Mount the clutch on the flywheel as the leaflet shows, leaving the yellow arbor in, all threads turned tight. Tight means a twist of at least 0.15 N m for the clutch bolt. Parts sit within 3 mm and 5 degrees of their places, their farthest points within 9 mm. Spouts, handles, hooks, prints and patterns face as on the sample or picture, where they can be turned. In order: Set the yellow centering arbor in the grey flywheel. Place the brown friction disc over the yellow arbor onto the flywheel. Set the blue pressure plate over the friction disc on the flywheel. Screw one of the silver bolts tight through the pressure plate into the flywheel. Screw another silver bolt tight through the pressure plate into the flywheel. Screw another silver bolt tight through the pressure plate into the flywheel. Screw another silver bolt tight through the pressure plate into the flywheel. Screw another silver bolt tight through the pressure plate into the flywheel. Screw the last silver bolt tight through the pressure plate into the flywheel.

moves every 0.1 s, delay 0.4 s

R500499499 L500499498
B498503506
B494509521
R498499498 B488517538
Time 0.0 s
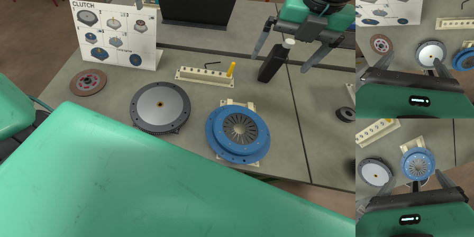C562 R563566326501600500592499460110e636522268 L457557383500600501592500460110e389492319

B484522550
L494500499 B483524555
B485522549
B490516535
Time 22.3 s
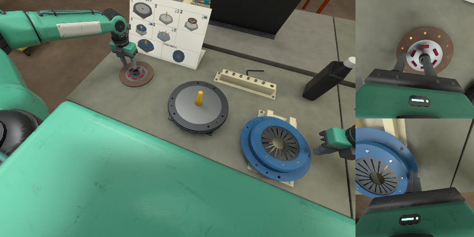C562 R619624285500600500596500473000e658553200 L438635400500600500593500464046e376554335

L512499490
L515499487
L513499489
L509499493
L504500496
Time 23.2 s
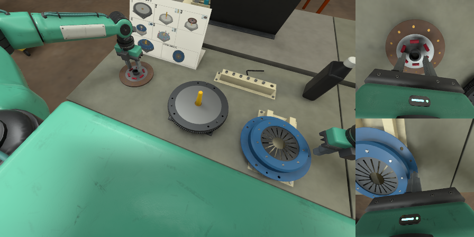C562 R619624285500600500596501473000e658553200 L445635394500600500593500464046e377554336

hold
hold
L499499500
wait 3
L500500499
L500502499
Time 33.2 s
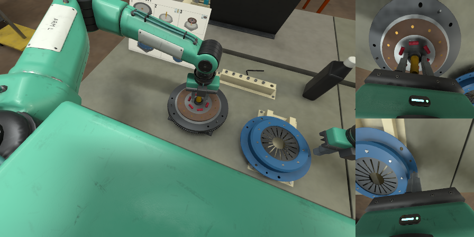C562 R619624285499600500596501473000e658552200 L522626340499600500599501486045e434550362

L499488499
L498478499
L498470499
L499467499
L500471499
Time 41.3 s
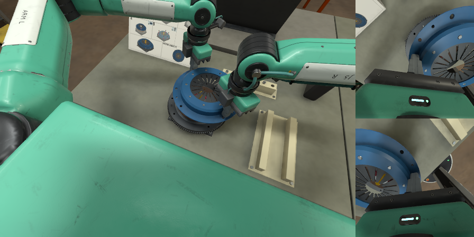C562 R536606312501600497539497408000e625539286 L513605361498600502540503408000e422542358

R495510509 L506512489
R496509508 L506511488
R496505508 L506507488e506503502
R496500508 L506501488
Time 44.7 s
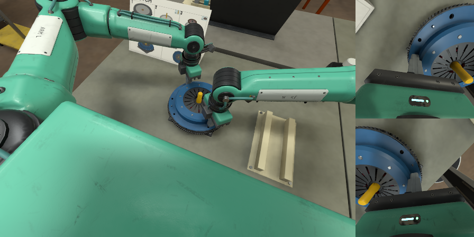C562 R531629313501600498533498406000e620553292 L512629364499600501533501406000e421556359

R502493497 L500493501
R501485498e502499499 L500485500e500491500
R500478499e500485499 L500475499e499487501
R501480502500499500500e500483499 L500468498e498484500
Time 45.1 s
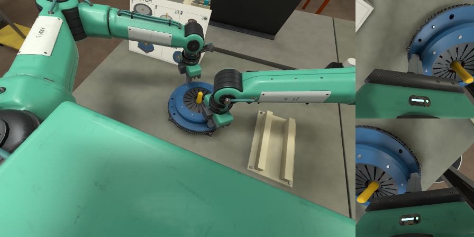C562 R531628312500600499534499406000e620552291 L512628365500600499533499406000e421556359

R503485507500498500500 L500465498
R507491517500495500500 L500466500
R511497527500492500500 L499471500
R514499536500490500500 L493481502
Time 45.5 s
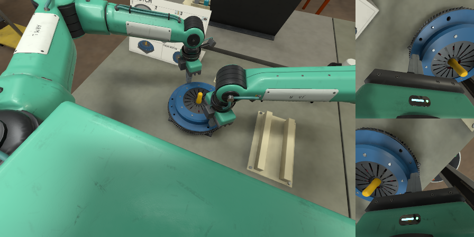C562 R531621312500600500534500406000e621547290 L512621365500600499533499406000e420551359

R516500542501489500500 L487490505
R517499546501488500500 L477495508
R518499547501487500500 L467497512
R518499546501487500500e493501506 L459498516e465501487
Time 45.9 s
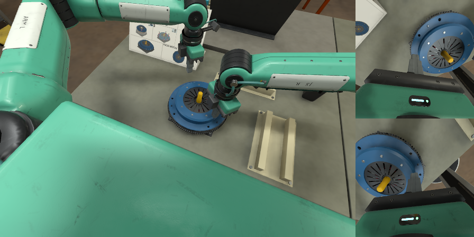C562 R535618322500600499542499409000e622547290 L511607366500600499533499406000e418545358

R518499547501487500500 L455498517e465498485
R518499547501487500500 L454498517
R518499546501486500525 L454498518
R519499547502486500500 L454497519
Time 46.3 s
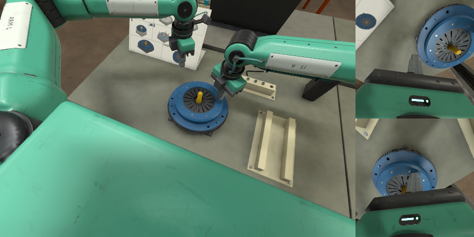C562 R542618342500600499559499419000e620548291 L500606371500600499533499406000e406546354

R518499546502487500500 L454497518500500500540
R517499542501488500500 L454497518500500500540e473501481
R515500538501490500500 L454497518500500501540e476500482
R511502529501492499500 L454497518501500501527e479502483
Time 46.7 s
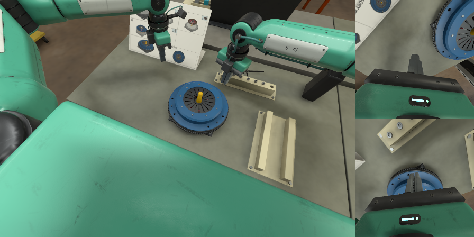C562 R550618363500600499574499433023e614550296 L479605379501600499533499406000e390546345

R508505519501494499500 L455498518e480502483
R504513509 L457498517
R502519502 L461497515
R501518499501500500500 L469497512
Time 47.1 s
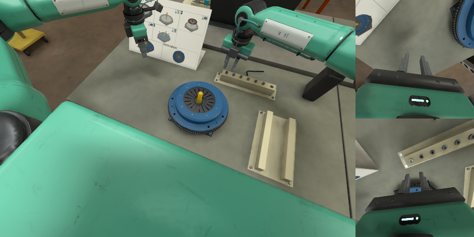C562 R557619381499600499584500446025e605552301 L459605388501600499533499406046e379547336

R501513499 L479498508
R501507499 L489498504500500500500
L495499501
L499499499
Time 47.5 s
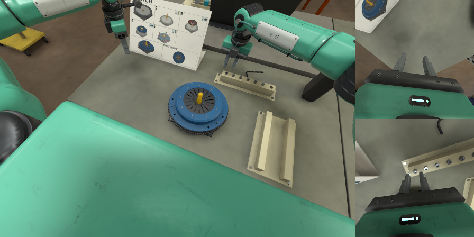C562 R559626385500600500586500449025e602557302 L440605395500600499533499406046e372549330

R500499498
hold
hold
hold
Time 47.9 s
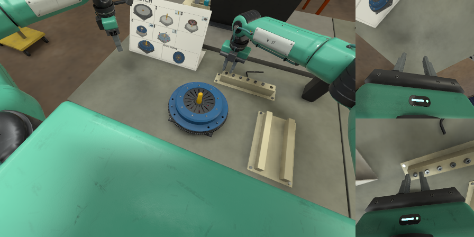C562 R559629385500600500586500449025e602558302 L435605397501600499533499406046e371549329

hold
L501498498
L503498497
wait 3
R500501498
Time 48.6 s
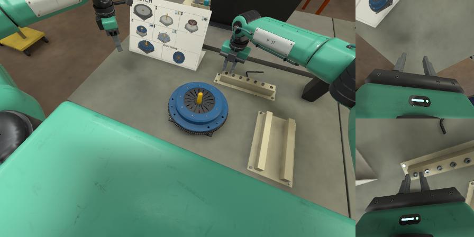C562 R559629385500600500586500449025e602558302 L436605397500600499533499406046e371549329

R500503497
R501506497
R501507497
R500505497
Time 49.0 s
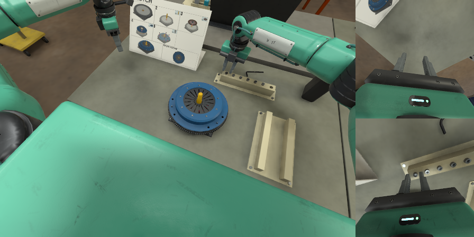C562 R559629385500600500586500449025e602558302 L436605397500600499533499406046e371549329

hold
hold
hold
hold
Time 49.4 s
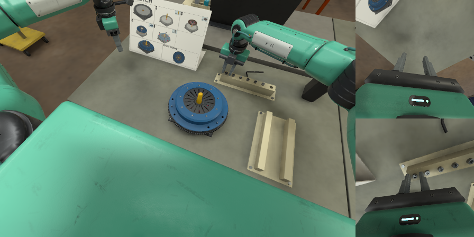C562 R559632384500600500586500449025e602560302 L436605397500600499533499406046e371549329

R501499499500500500485
hold
hold
R500499498500500500497
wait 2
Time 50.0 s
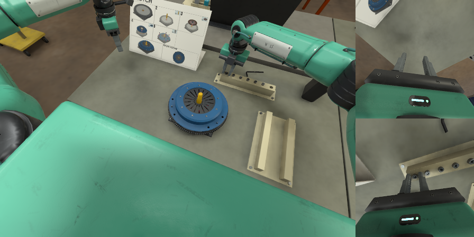C562 R559632385500600500586500449012e602560302 L436605397500600499533499406046e371549329

R501497499
R501494499
R500487498
R500478498
R500473498
R499475498500499500500
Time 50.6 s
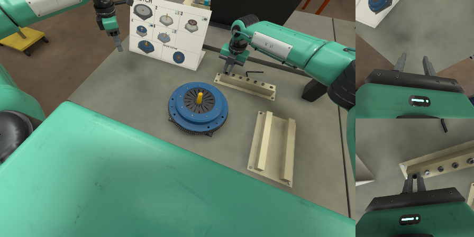C562 R559631385500600500586500449012e602559302 L436605397500600499533499406046e371549329

R493482495500495500500
R486490492500491501500
R476496487500486500500
R467499482500480500500
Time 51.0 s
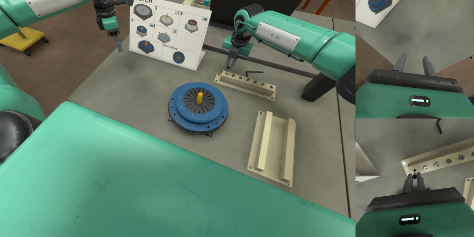C562 R559622384500600500586500450012e604554302 L436605397500600499533499406046e371549330

R460499479500476500500
R456499477500474500500
R457499478500475500500
R462499480500477501500
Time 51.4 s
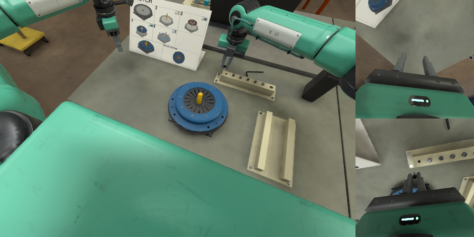C562 R548619379500600500595500469012e602553302 L436605397500600499533499406046e371549329

R470500483500481501500
R479503488500487500500
R488507493500493500500
R495511496
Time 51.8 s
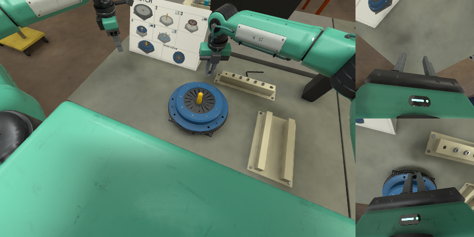C562 R530619370500600500600500507012e597552304 L436605397500600499533499406046e372549329

R499510498
R501505499
R501501499
hold
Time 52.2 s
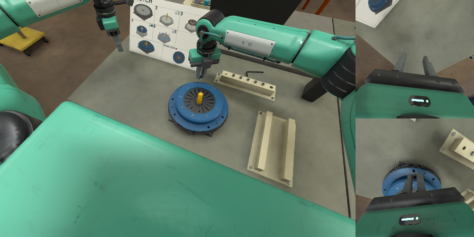C562 R524623367500600500598500520012e595554306 L436605397500600499533499406046e372549330

hold
hold
hold
hold
R500500498
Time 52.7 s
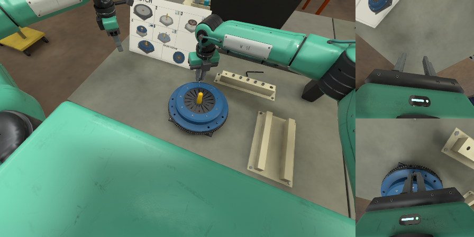C562 R524624367500600500598500519012e594555306 L436605397500600499533499406046e371549330

R499501498
R499501497
R499502497
R500503498
R500504499
R500505499
R500506498501501500500
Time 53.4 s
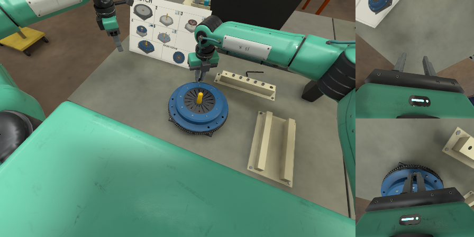C562 R523625367500600500598500519012e594556306 L436605397500600499533499406046e372549330

R501505498501508500500
R501504499500514500500
R500502499500516500500
R500501499500515500500
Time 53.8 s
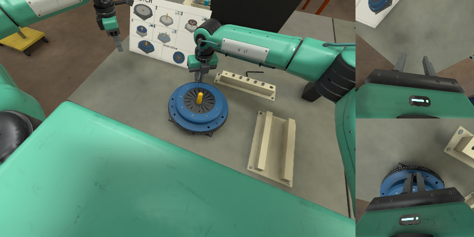C562 R523628367500600500598500519012e594557306 L436605397500600499533499406046e372549329

R500501499500509500500
hold
R500500499500501501500
hold
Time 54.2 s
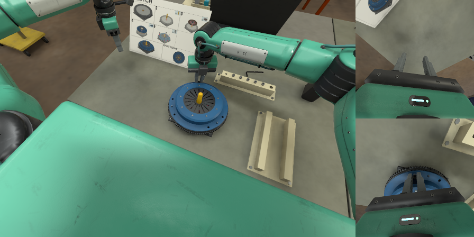C562 R523629367500600500600500497012e594558306 L436605397500600499533499406046e371549330

hold
R500500499500500500503
hold
R501500499
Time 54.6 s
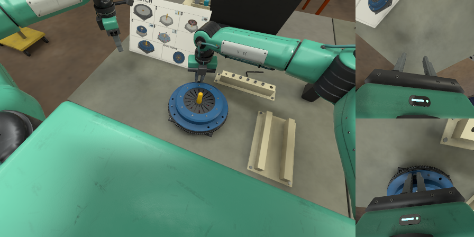C562 R523629367500600500600500494012e594558306 L436605397500600499533499406046e371549330

R504499498
R505498501
R504498508
R502498511
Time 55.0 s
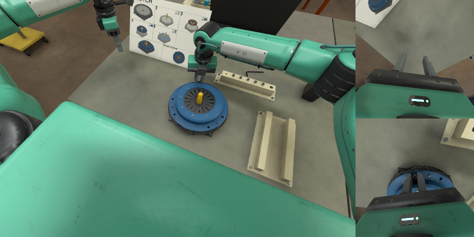C562 R523629367500600500600500493015e594558306 L436605397500600499533499406046e372549330

R497499507
R494500497
R495499485
R500499481 L500498498
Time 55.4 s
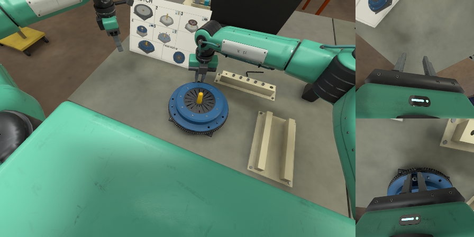C562 R524629370500600500600500493015e593558306 L436605397500600499533499406046e372549330

R503499487
R506499500
R505499513
R502499516
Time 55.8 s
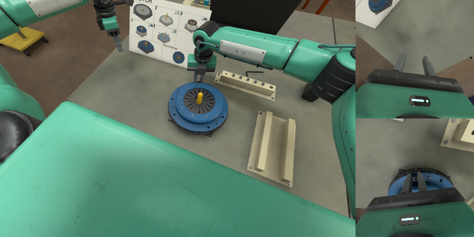C562 R522629366500600500600500494015e594558305 L436605397500600499533499406046e371549329

R497500509
R494500496
R496499484
R499498481
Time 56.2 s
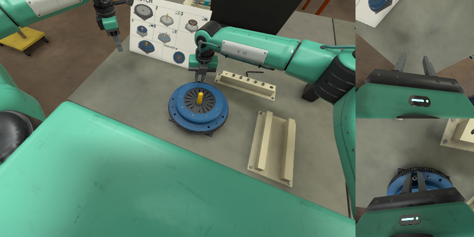C562 R524629370500600500600500494015e593558306 L436605397500600499533499406046e372549330

R503498488
R506499501
R505500513
R502500515
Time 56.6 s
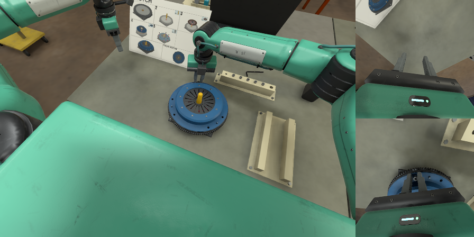C562 R522629366500600500600500494015e594558305 L436605397500600499533499406046e371549329

R497500509
R494499496
R496498484
R500498481
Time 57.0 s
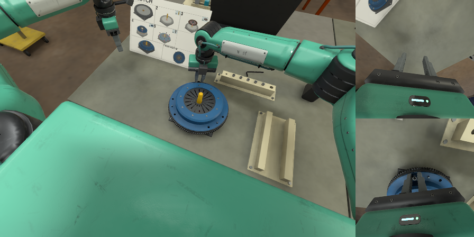C562 R524629370500600500600500494015e593559306 L436605397500600499533499406046e372549330

R503498487e508497497
R506499501 Le502500502
R505500513
R502500515
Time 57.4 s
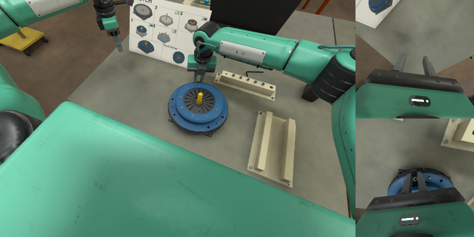C562 R522629366500600500600500494015e594558305 L436605397500600499533499406046e371549329

R497500509
R495499497
R495499485
R500499481
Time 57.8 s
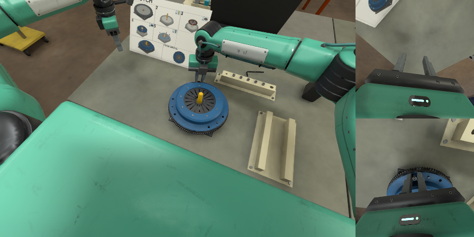C562 R524629369500600500600500494015e593557306 L436605397500600499533499406046e372549330

R503498487
R506499501
R505500513
R502500515
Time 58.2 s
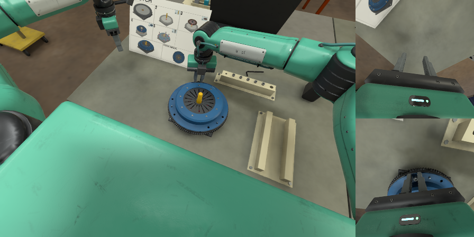C562 R522630366500600500600500494015e593557306 L436604397500600499533499406046e371549329

R497499509
R495499497
R496499484
R500499481
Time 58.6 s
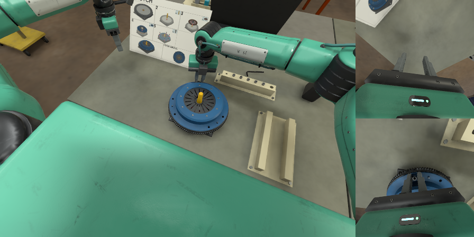C562 R524630370500600500600500494015e593557306 L436604397500600499533499406046e372549330

R503499488
R506499501
R505499513
R502500515
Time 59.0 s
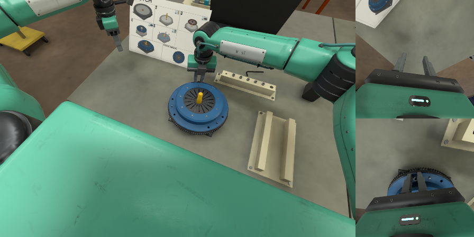C562 R522630366500600500600500494015e594557306 L436604397500600499533499406046e371549329

R497500509
R495499497
R496498484
R499498481
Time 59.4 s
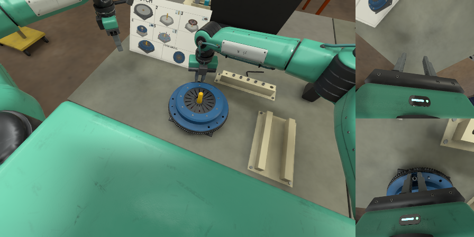C562 R524630370500600500600500494015e593558306 L436604397500600499533499406046e372549330

R503499487
R506499499
R505500510
R502500513500500500500
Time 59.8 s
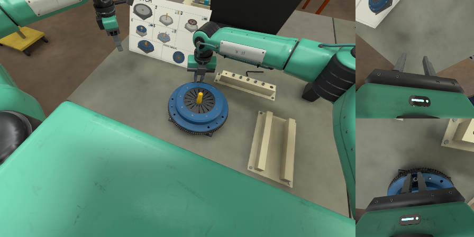C562 R522630366500600500600500494015e593557306 L436604397500600499533499406046e371549329

R497499507
R495499497
R496498487
R499498485
